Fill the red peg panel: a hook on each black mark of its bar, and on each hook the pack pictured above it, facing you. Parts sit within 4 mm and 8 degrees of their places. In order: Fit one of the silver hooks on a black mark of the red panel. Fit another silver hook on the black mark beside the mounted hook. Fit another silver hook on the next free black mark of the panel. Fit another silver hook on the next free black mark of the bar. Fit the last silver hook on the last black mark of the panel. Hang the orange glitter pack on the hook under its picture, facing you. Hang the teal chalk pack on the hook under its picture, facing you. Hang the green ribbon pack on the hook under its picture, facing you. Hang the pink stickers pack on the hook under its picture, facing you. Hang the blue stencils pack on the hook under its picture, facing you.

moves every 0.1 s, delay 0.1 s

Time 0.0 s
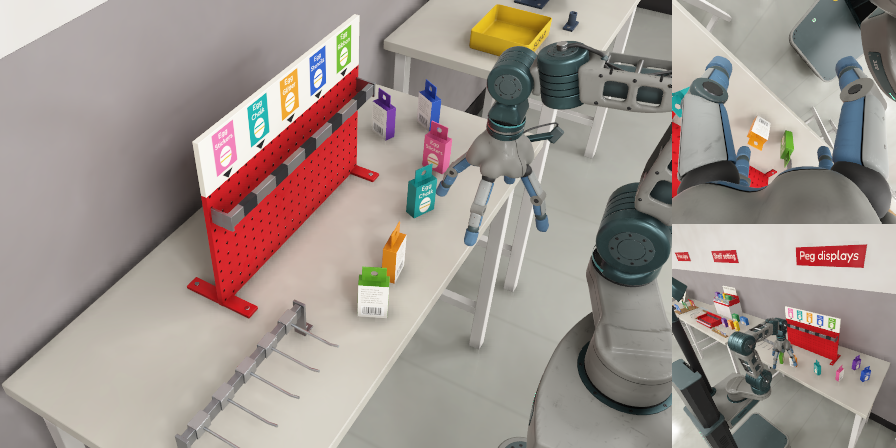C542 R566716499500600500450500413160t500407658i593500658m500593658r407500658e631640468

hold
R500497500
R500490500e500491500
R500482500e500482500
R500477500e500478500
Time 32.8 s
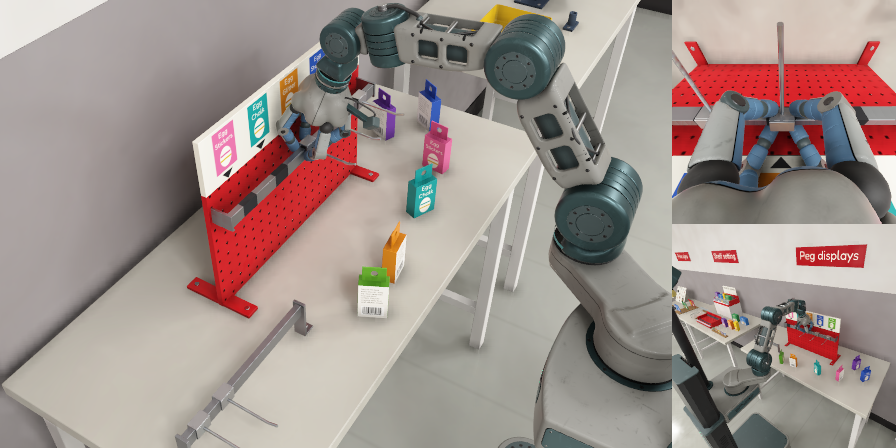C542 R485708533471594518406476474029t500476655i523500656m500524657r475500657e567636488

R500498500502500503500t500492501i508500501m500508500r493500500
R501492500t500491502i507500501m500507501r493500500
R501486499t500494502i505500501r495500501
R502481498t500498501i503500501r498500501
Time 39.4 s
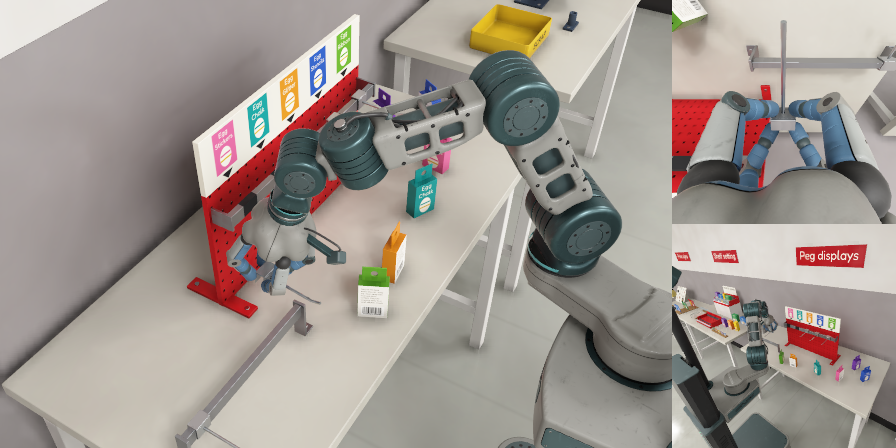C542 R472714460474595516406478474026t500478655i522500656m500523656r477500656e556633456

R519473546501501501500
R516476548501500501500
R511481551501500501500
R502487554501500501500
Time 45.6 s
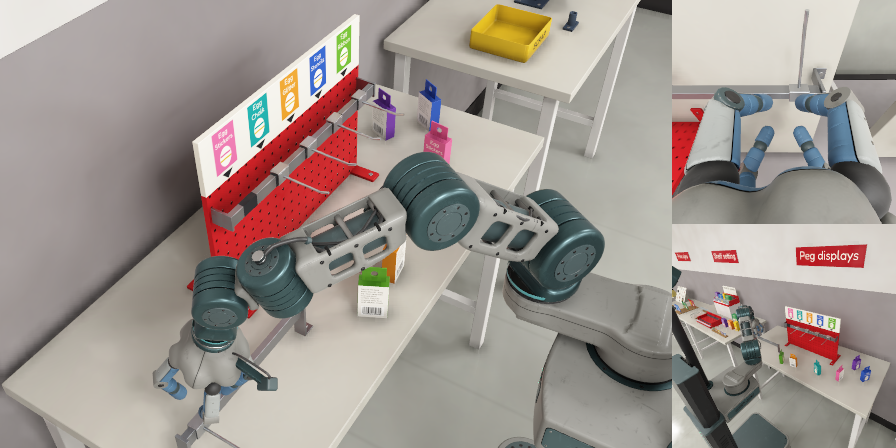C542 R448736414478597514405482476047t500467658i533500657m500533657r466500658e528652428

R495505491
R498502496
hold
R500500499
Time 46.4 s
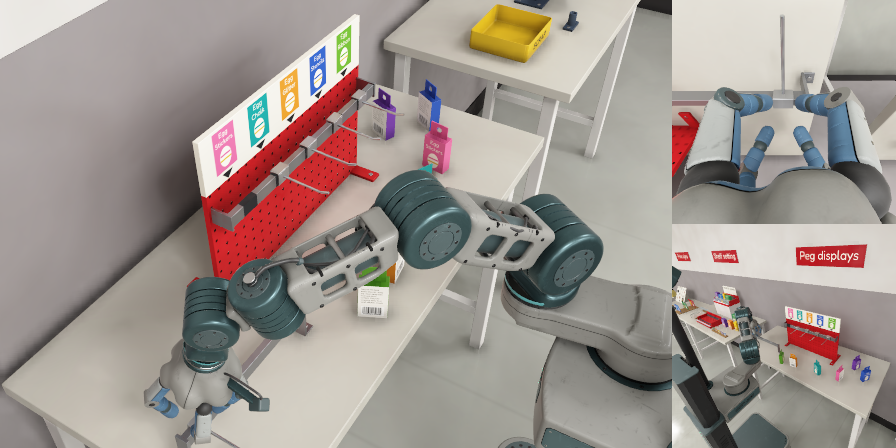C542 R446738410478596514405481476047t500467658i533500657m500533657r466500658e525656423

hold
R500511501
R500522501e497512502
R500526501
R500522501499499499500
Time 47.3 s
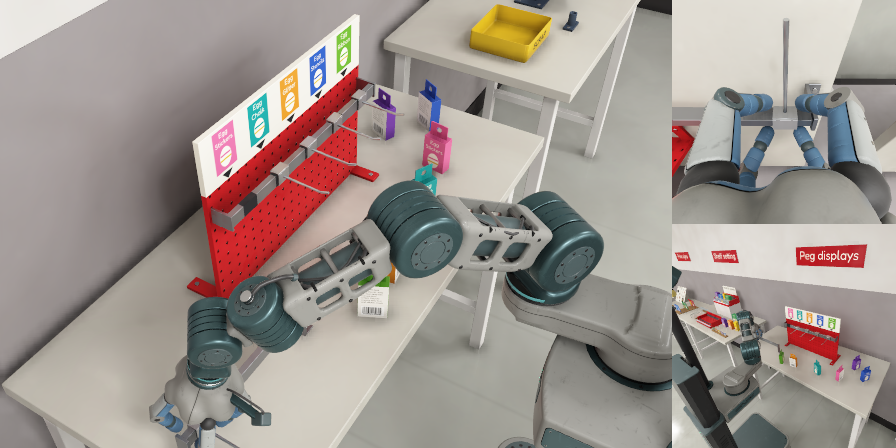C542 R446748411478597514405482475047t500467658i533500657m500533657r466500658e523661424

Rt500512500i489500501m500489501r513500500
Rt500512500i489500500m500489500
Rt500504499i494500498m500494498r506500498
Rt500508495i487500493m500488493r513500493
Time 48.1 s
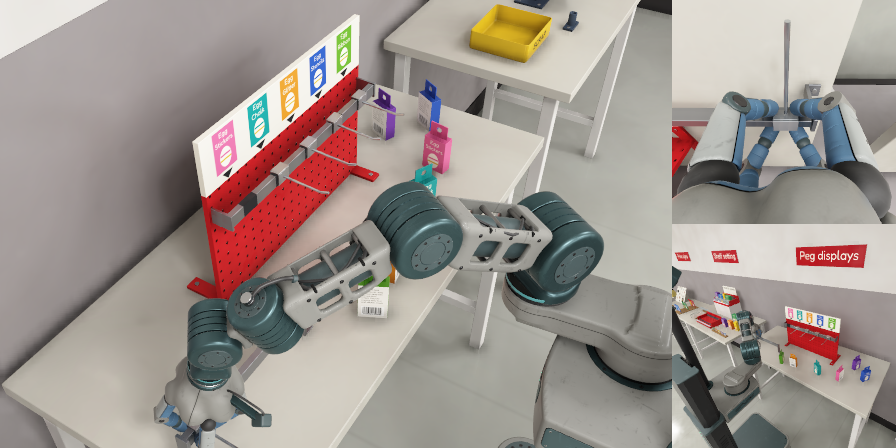C542 R446748411478597514405482475027t500477656i524500656m500523656r478500656e523661424

R501470503t500516492i475500486m500477487r523500487
R503467508t500518491i472500484m500474485r526500485
R508464519500500501500t500513494i480500490m500482491r518500491
R513464531t500515493i477500488m500479489r521500489
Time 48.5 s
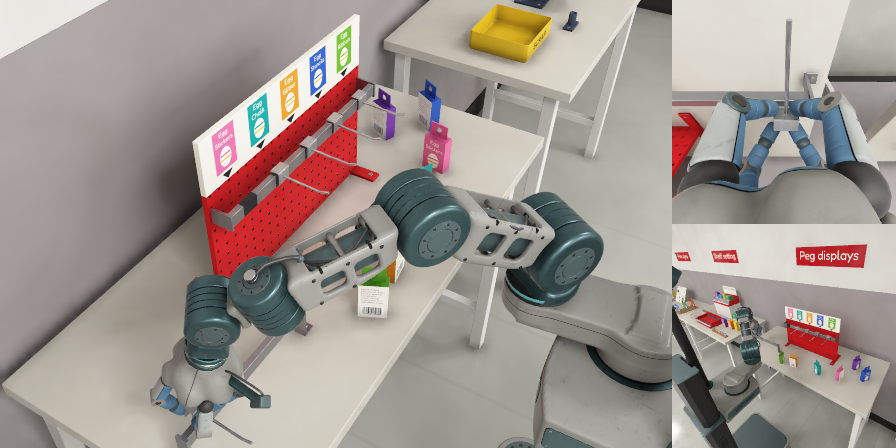C542 R446737412478597513405482475026t500477656i523500656m500522655r479500655e526655425

R516464538501500501500t500517491i474500485m500476486r524500486
R516465537501500501500t500519490i471499483m500473484r527499484
R515464536501500501500i471499483r527499484
R515464538501501501500i471499483
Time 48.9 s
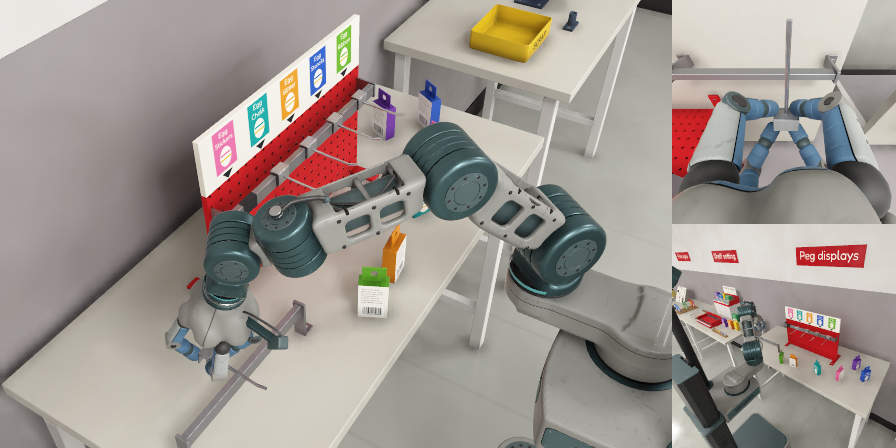C542 R452721427476596514405480475025t500477656i523500656m500522655r479500655e535644436

R515466539501501501500i471499483
R514469539501500501500
R512473543502500501500
R510479548
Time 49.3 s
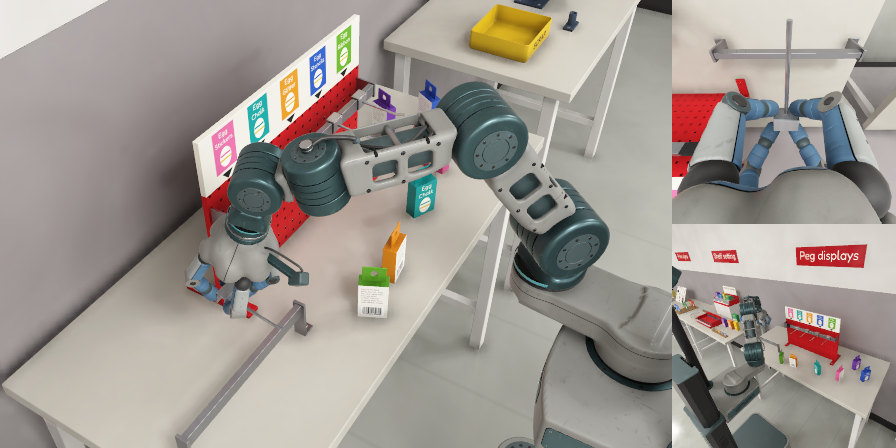C542 R458707443473595515406478475025t500477656i523500656m500522655r479500655e545636445

R506486550501500501500
R504492553501500501500e509500526
R503496554501500501500i471499483r526499485
R501499553501500501500i471499483r526499485
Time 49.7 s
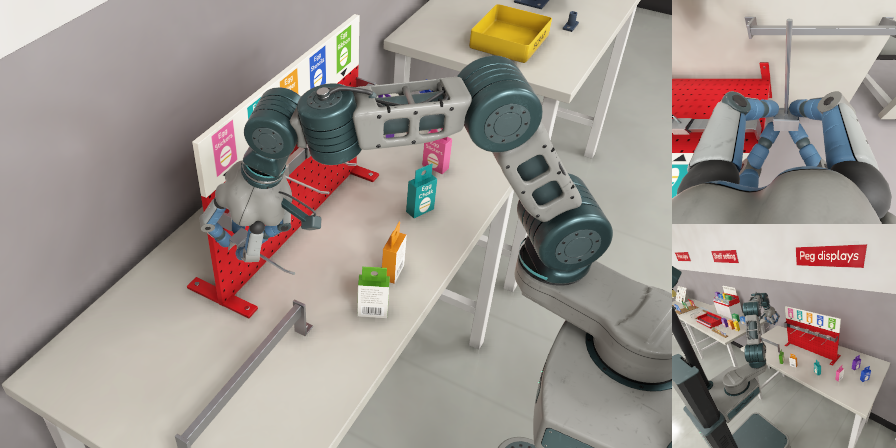C542 R461700465472594517406477475025t500477656i523500656m500522655r479500655e550634455

R500500550501501502500t500514493i478499488m501481490r519499490
R501500546t500512494i480499490m501483492r517499492
R501499534501500501500i480498490m501483492r517498492
R500500521t500513494i480498490r517498492
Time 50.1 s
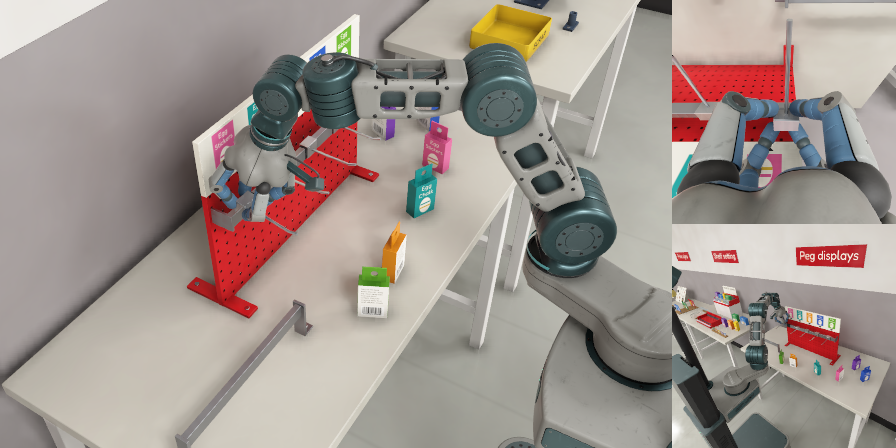C542 R462700486471594518406475475026t500477656i523500656m500522656r479500655e552635465

R500500510i480498489m501482491r518498491
R500499506500500501500i480498489m501482491r518498491
Ri480498489m501482491r518498491
Ri480498489m501482491r518498491
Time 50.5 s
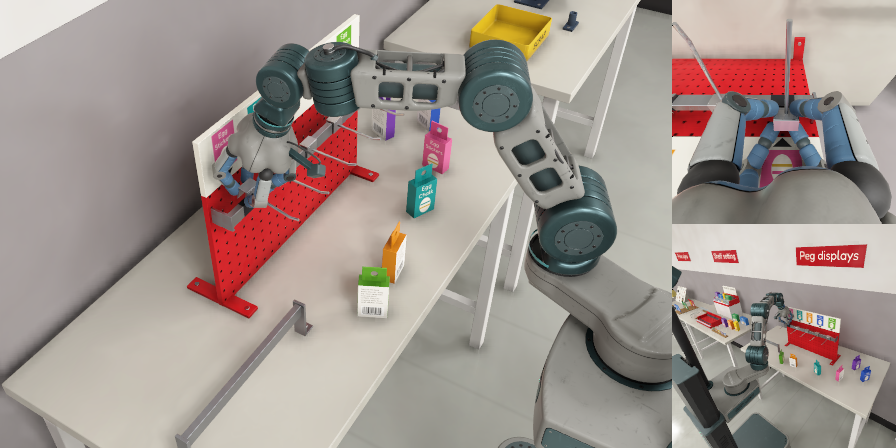C542 R462700493470593519407475474026t500477656i523500656m500522656r479500655e552635468

R500500499i480498489m501482491r518498491
Ri480498489m501482491r517498491
Ri480498489m501482491r517498491
Ri480498489m501482491r517498491
Ri480498489m501482491r517498491
Ri480498489m501482491r517498491
R500501501i480498489m501482491r517498491
R500505503501499501500i480498489m501482491r517498491
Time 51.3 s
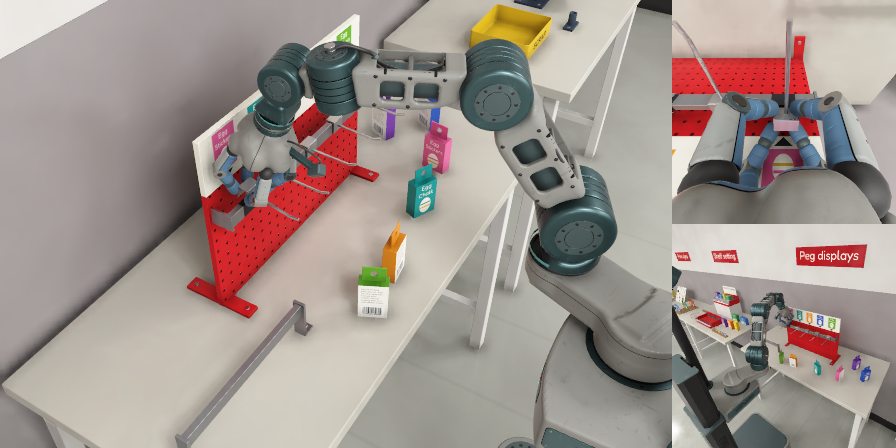C542 R462700493469593519407475474026t500477656i523500656m500522656r479500655e552635468

R501509504501499502500i480498489m501482491r517498491
R501509503501499502500i480497489m501482491r517497491
R500506502500499501500i480497489m501482491r517497491
R498504501i480497489m501482491r517497491
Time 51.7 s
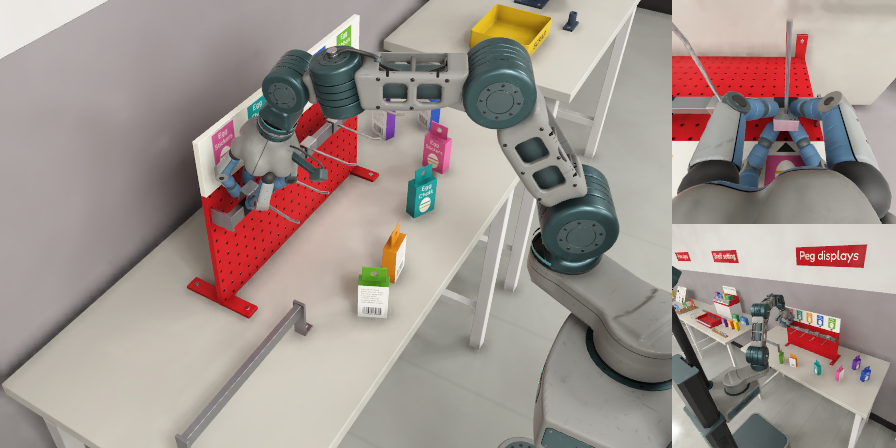C542 R462703494467592520408473473026t500477656i523500656m500522656r479500655e553635469

R497503502498500498500i480497489m501482491r517497491
R498504501497500495500i480497489m501483491r517497491
R498507501496500493500t500514493i478497488m501481490r519497491
R498511502496500494500t500516492i475497486m501478488r522497489
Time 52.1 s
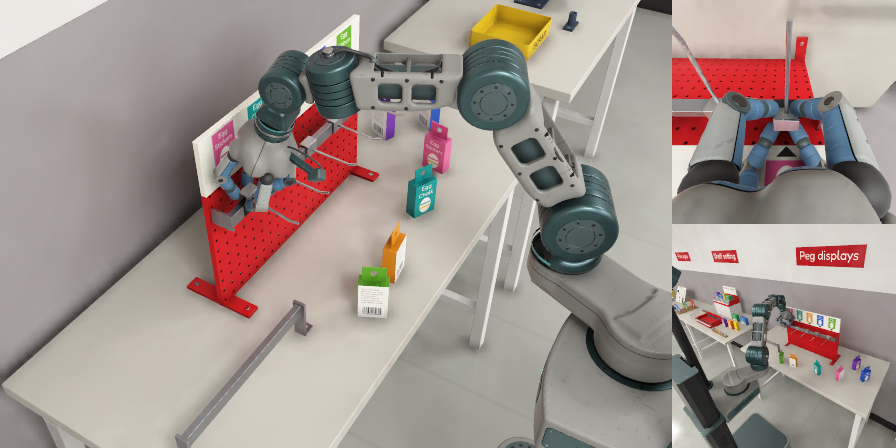C542 R461704494470594517407475473026t500477656i523500656m500522656r479500655e551637470

R499512501497500496500t500514493i478497488m501481490r519497491
R499512501t500516492i475497486m501478488r522497488
Rt500518491i473497484m501475486r525497486
Rt500518490i472500483m500472483r528500482
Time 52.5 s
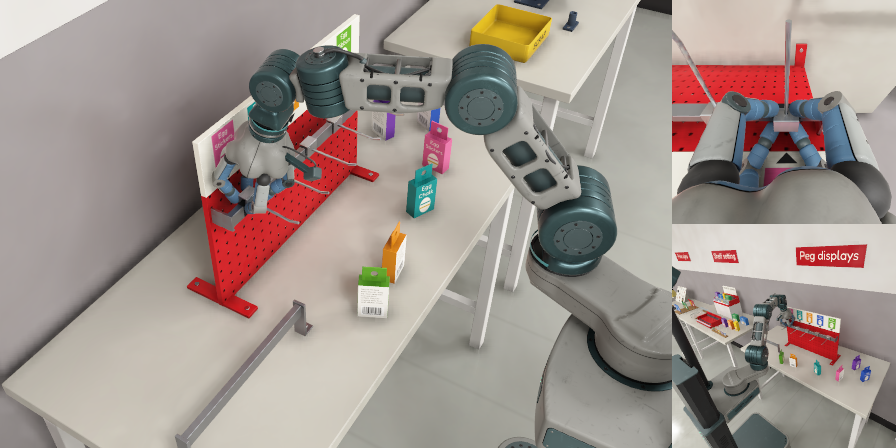C542 R461706495474595515406478474026t500478655i523500655m500522656r478500656e548639470

hold
Rt500516492i475500486m500475485r525500485
Rt500511495i481500491m500481490r519500490
R499509501499499497500t500507497i488500495m500487494r513500494
R500508501501500500500t500503499i496500498m500495498r505500498
R500508500502501503500t500499500i501500500m500501500r499500500
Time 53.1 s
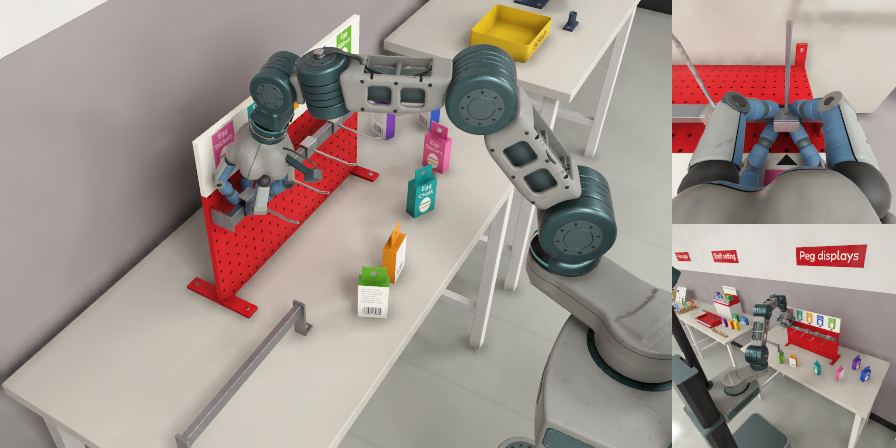C542 R461707495474595515406478474026t500478655i523500655m500523656r478500656e548639470

R500505500503501505500t500497500i502500500m500503500r497500500
R500502500504500505500t500495500i504500500m500504499r496500499
R500498500t500492501i507500501m500507500r491500500
R500493499501500501500i509500502m500507501r492500501
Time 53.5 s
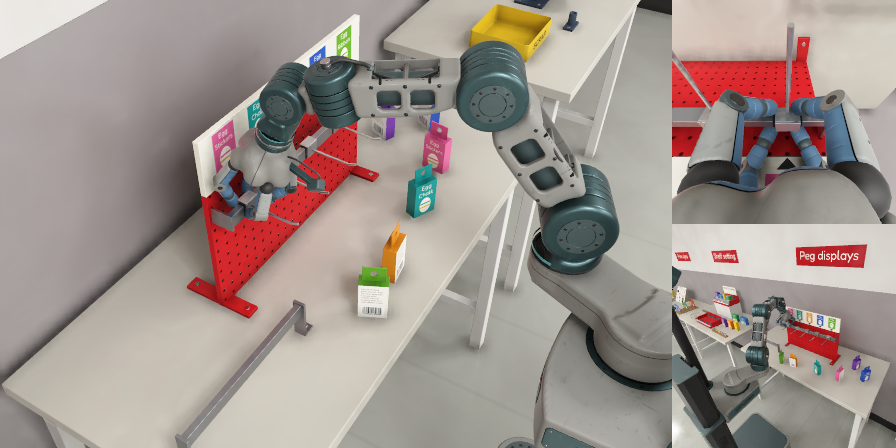C542 R461708495468593520407474474033t500474655i527500656m500527656r475500656e552637469

R501486499500500501500t500495501i508500501m500505501
R503481499t500492501i509500501m500508501r492500501
R507479498499503500500t500490501i509500500m500510500r490500500
R513482496497508500500m500508500r491500500
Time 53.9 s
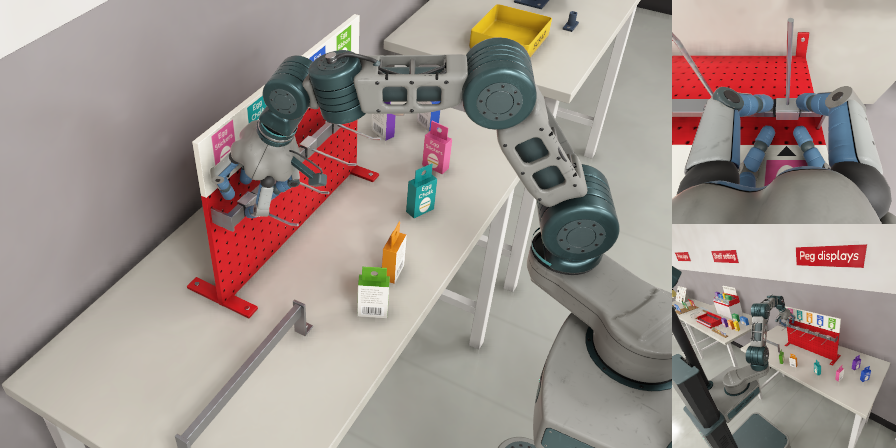C542 R462703495466592521408472474049t500466657i536500657m500534657r466500657e554635469

R524490495494520500500t500495500
R535500496491532500500t500498500i501500500
R540505495489539500500e521493501
R542506495488541500500e523494503
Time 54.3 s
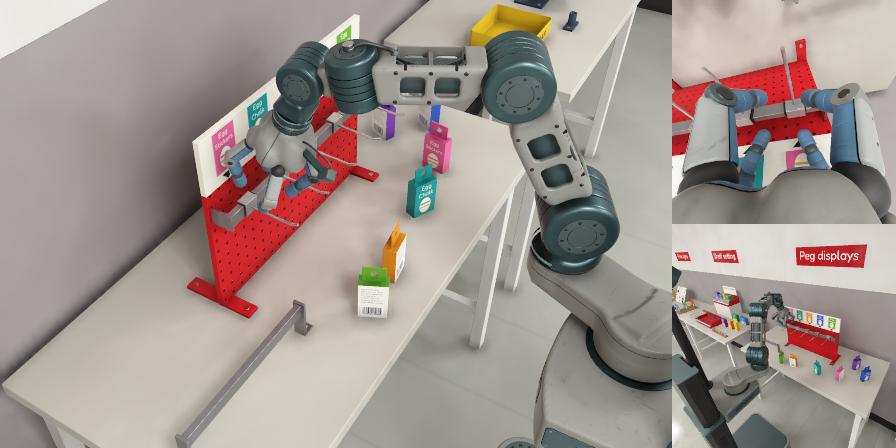C542 R472699493472594521404471503065t500458657i542500657m500542657r458500657e560631467

R543506496488541500500e525493504
R543506495488541500500
R543506495487541500500
R543506496487541500500
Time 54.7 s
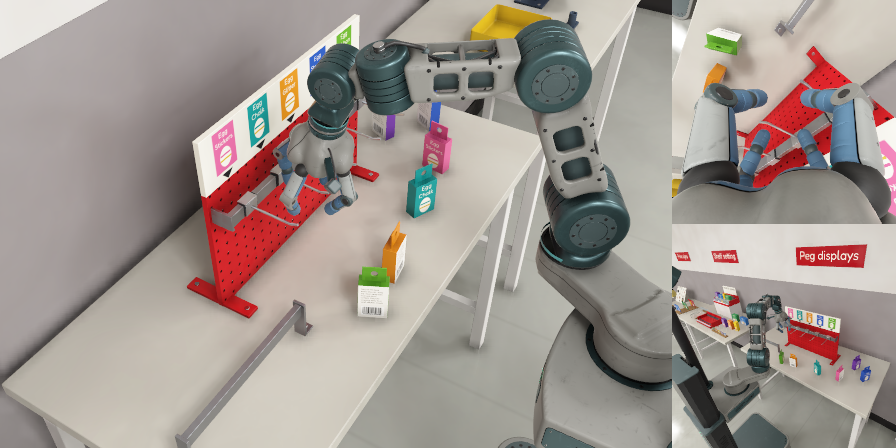C542 R490701490483597518425475562065t500458657i542500657m500542657r458500657e571628469

R543506496489542500500
R543507496490542499500
R538511501492542497500
R530517508495542496500
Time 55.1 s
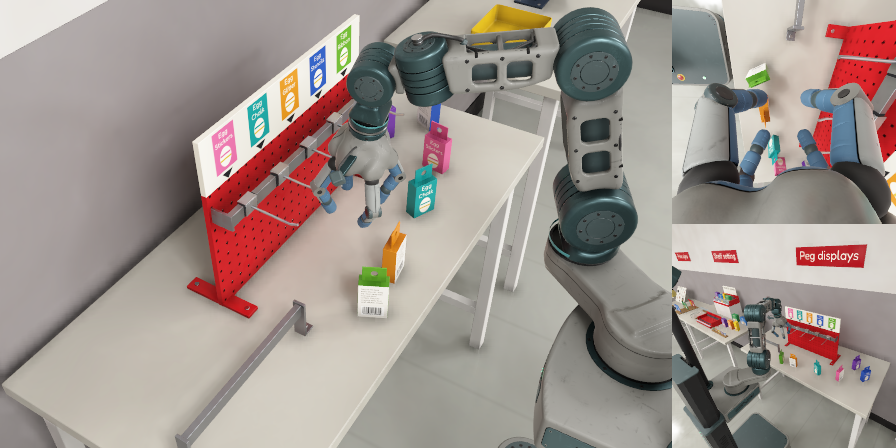C542 R509704488492599510476488596065t500458657i542500657m500542657r458500657e584625471

R521525517497543495500
R515530523498543495500
R512533527499543495500
R511532527499542495500
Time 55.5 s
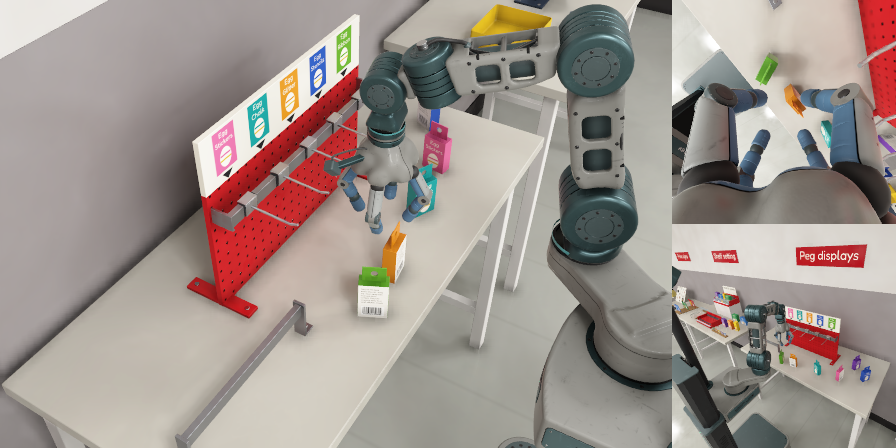C542 R519714495503600506538493592065t500458657i542500657m500542657r458500657e583626474

R511530524499539495500e483510517
R510527522500534496500
R508519516500525497500
R504511509500516499500
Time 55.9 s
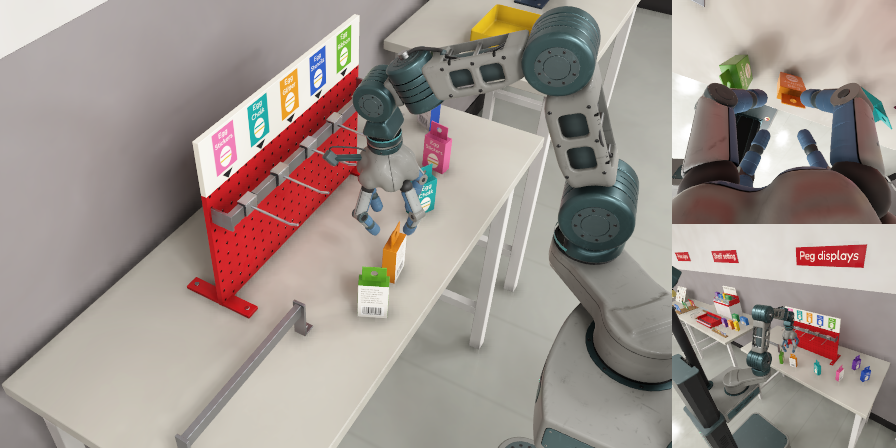C542 R524727505513599500582489557065t500458657i542500657m500542657r458500657e575630480

R502505505501508500500
R501503503501503500500
R500501501500501500500
hold
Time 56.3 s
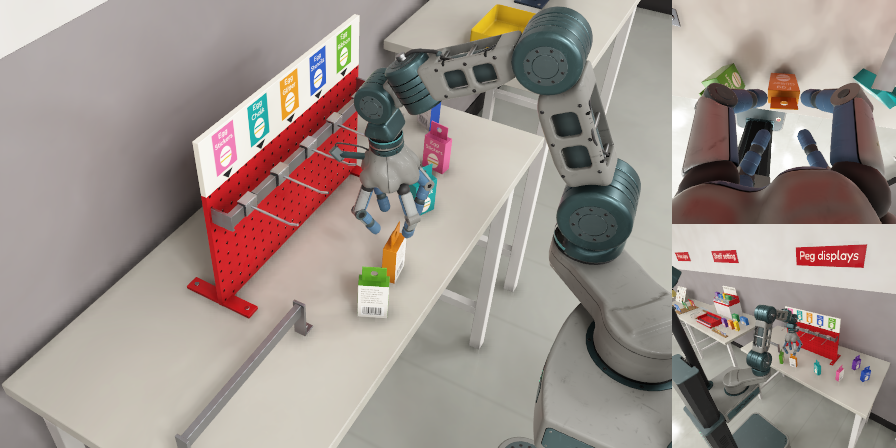C542 R526730508514599498590488543065t500458657i542500657m500542657r458500657e573631482

hold
R500508500499500497500
R500516500498500494500
R499521500498501495500
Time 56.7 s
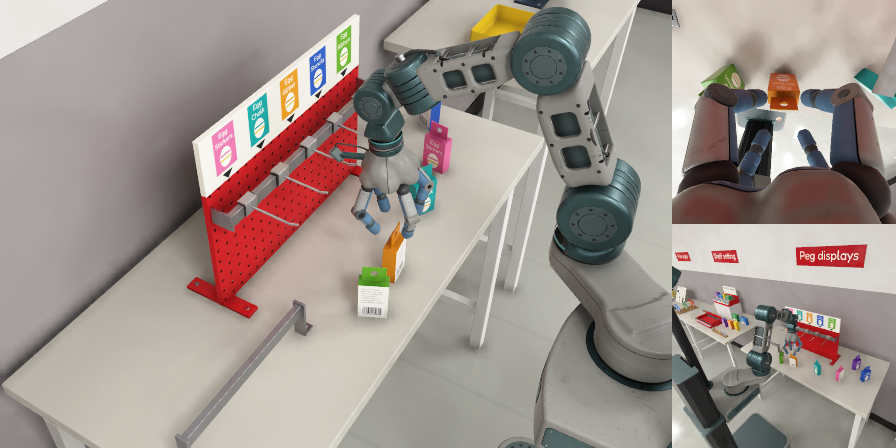C542 R526732508516599497590487542065t500458657i542500657m500542657r458500657e572631483

R500523500499501497500
R501523500
R500522500
R500519500
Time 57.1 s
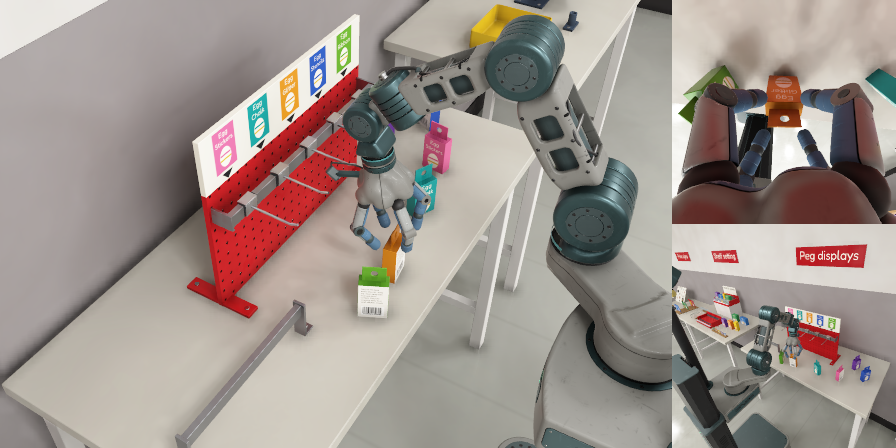C542 R526741508521598495589483542065t500458657i542500657m500542657r458500657e565636486

R501515500t500504500i496500500m500496500r504500500
R500508500
Rt500504500i496500500m500496500r504500500
Rt500504500i496500500m500496500r504500500
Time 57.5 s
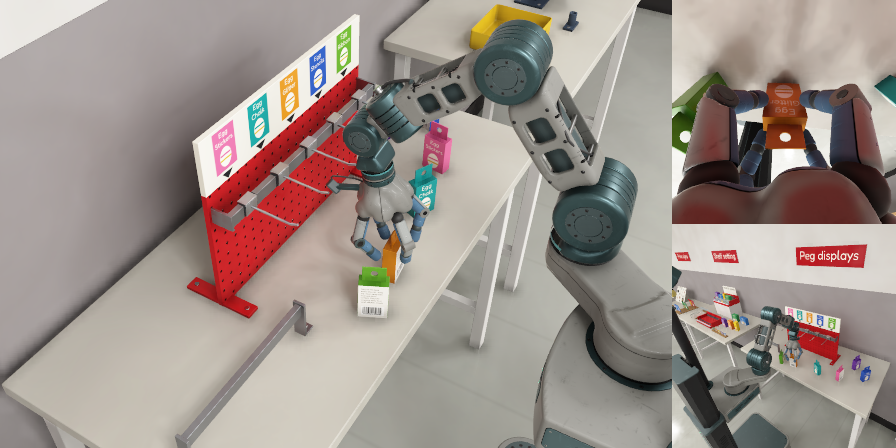C542 R526748508521598495589483542060t500461657i540500657m500540657r460500657e562638487

Rt500504500i496500500m500496500r504500500
Rt500504500i496500500m500496500r504500500
Rt500504500i496500500m500496500r504500500
Rt500504500i496500500m500496500r504500500
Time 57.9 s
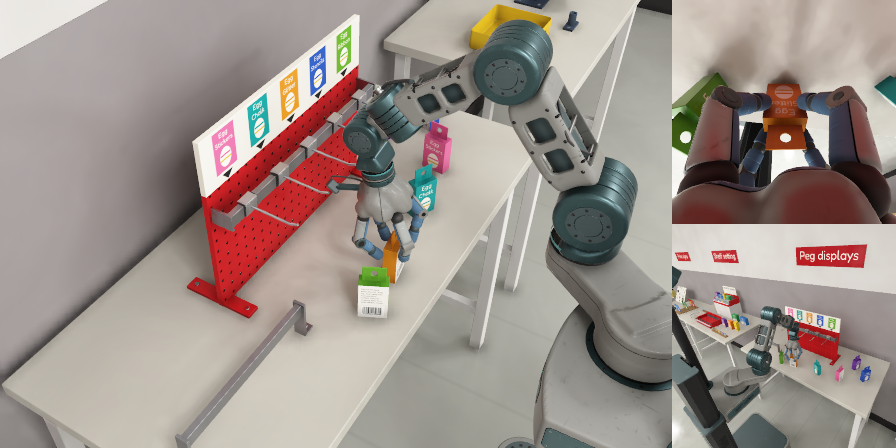C542 R526748508521598495589483542051t500465657i535500657m500535657r465500657e562638487

Rt500504500i496500500m500496500r504500500
Rt500499500i496500500m500499500r499500500
Rt500501499i498500499m500497499r503500499
Rt500505498i494500497m500493497r508500497
Rt500508498i489500496m500488496r512500496
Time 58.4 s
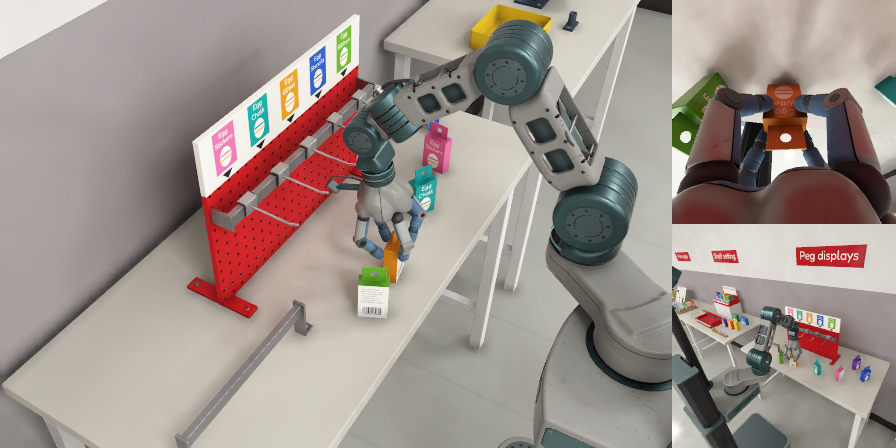C542 R526748508521598495589483542046t500468657i532500657m500532657r467500657e562638487

Rt500508498i489500496
R500498500
R500488500
R500477500
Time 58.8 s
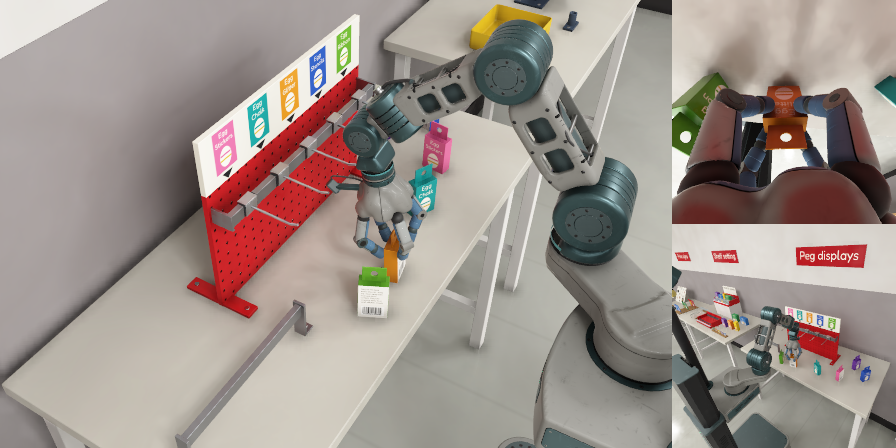C542 R526747508521598495589483542041t500470657i530500656m500530656r470500656e562638487

R501469500
R500465500500498500500
R500466500499490501500
R501469499498481502500
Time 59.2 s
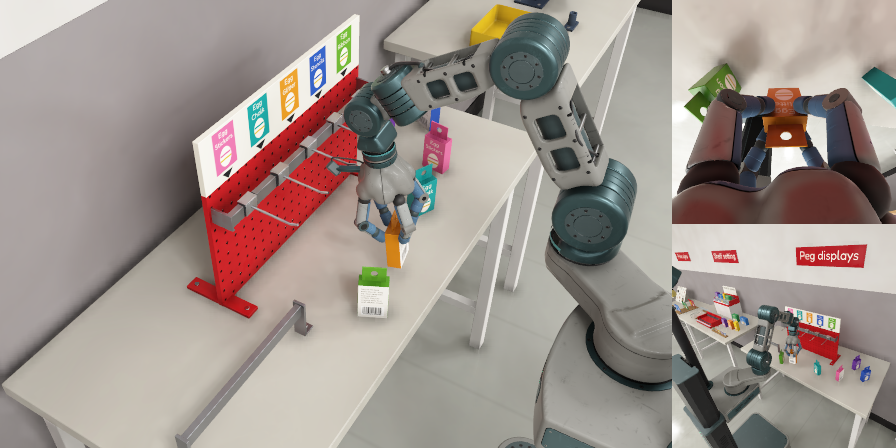C542 R526735508520598496589483543040t500471657i530500656m500529656r470500656e568633484

R502475499497472502500e518494495
R502481499497465503500
R503484499497462504500
R502484499497462504500
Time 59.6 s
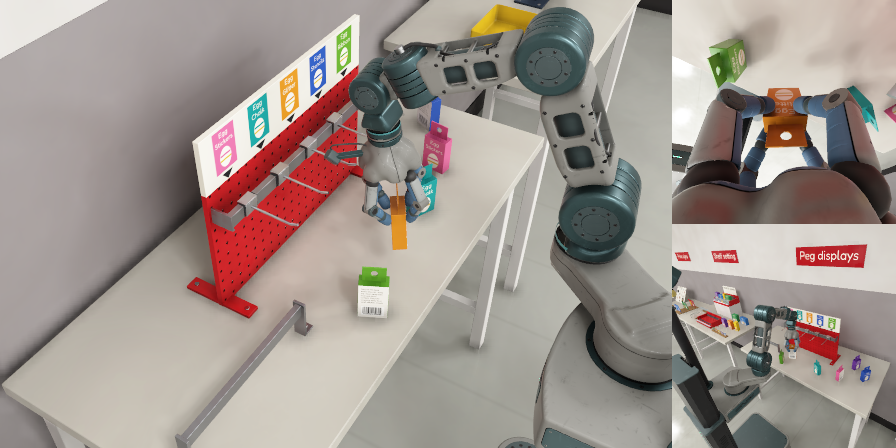C542 R526724508517599500566489574039t500471657i530500656m500529656r470500656e575630481

R502484499496461504500
R503485500496461504500
R502486501497462504500
R501487501498462504500
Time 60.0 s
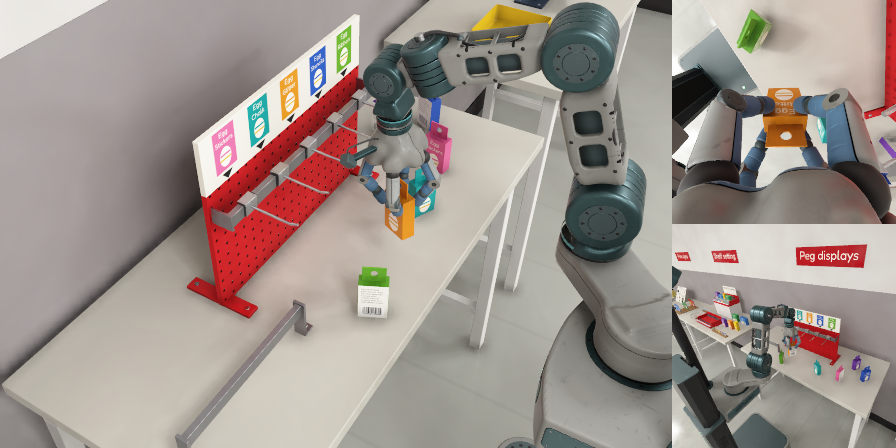C542 R527717508510599503515496599039t500471657i530500656m500529656r470500656e583628480

R499489501498462503500
R499491502498462502500
R496494503499462503500
R494496504500461503500m501491497
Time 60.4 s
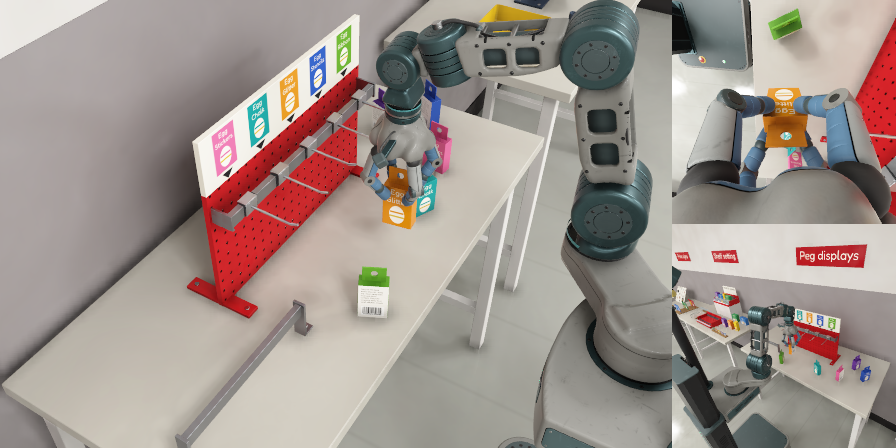C542 R527712508503600503460498592039t500471657i530500656m500529656r470500656e589626479

R494499506501461503500m501491497
R492502506502462503500m501491497
R490504507503462503500m501491497
R489505508504462503500m502491497
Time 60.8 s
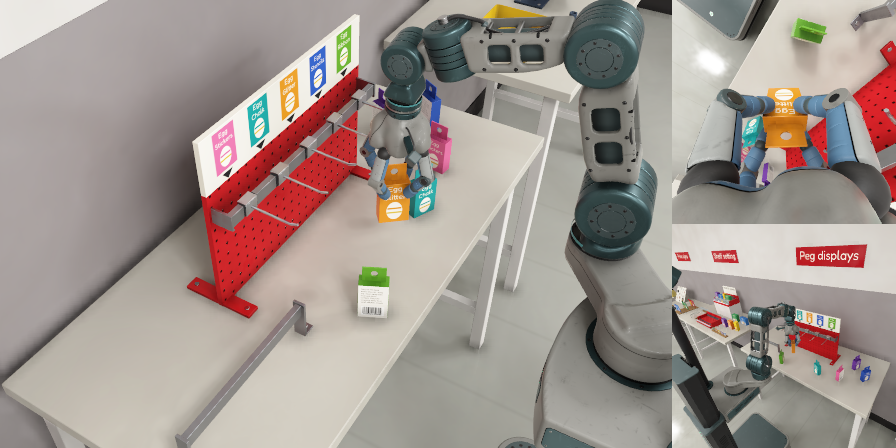C542 R524712510496600504416494555039t500471657i530500656m500529656r470500656e590627480

R489506508504462503500m502491497e499505507
R488506508504462503500m502491497
R486505510503467502500t500506497m502491497
R483504511502475502500m502491497
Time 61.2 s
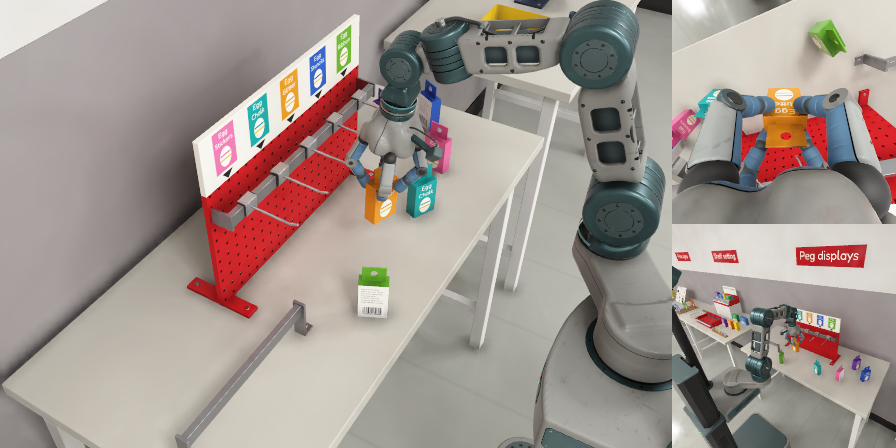C542 R519714514489599506401489501039t500471657i530500656m500529656r470500656e589628483

R482502512501486502500m502491497
R485500510m502491497
R490499506m502491496
R495500502m502491496
